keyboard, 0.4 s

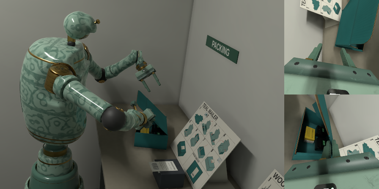R 120 713 1592, 48 35 80, 62 -78 -3, 6. L 128 620 1853, 56 69 -46, -76 65 3, 60. Base. Camera 869, 3 34 94, 100 -10 0

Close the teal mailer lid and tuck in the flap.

L> a19 r11 s80 i7 q5 j5
